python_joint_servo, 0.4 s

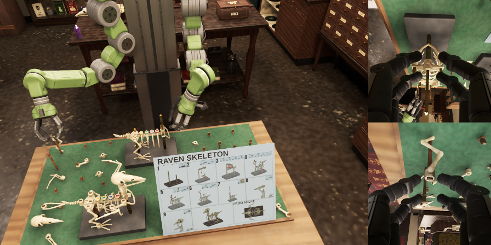R joints 56 -19 58 75 165 121 -10, 415 -491 141, 49 6 -87, -17 99 -3, 24, tips 18 -20 146, 18 20 146, -18 19 147, -18 -19 147. L joints -4 -18 73 61 152 144 -41, 477 52 192, 0 -46 -89, 100 1 -1, 24, tips 18 20 147, 18 -20 146, -18 -19 146, -18 19 146. Torso joints 835. Base. Camera 1310 14 979, -73 7 -69, 13 99 -4
right.servo_j([0.971, -0.333, 1.006, 1.303, 2.880, 2.105, -0.172])
right.gripper.move(0.024)
right.move_thumb(0.018, -0.020, 0.146)
right.move_index(0.018, 0.020, 0.146)
right.move_middle(-0.018, 0.019, 0.147)
right.move_ring(-0.018, -0.019, 0.147)
left.servo_j([-0.071, -0.313, 1.271, 1.067, 2.661, 2.521, -0.708])
left.gripper.move(0.024)
left.move_thumb(0.018, 0.020, 0.147)
left.move_index(0.018, -0.020, 0.146)
left.move_middle(-0.018, -0.019, 0.146)
left.move_ring(-0.018, 0.019, 0.146)
torso.move(0.835)
base.move(0.000, 0.000, 0.000)

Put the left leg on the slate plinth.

right.servo_j([0.971, -0.304, 0.935, 1.347, 2.880, 2.105, -0.172])
right.gripper.move(0.022)
right.move_thumb(0.018, -0.018, 0.146)
right.move_index(0.018, 0.018, 0.146)
right.move_middle(-0.018, 0.017, 0.147)
right.move_ring(-0.018, -0.017, 0.147)
left.move_middle(-0.018, -0.020, 0.146)
left.move_ring(-0.018, 0.020, 0.146)
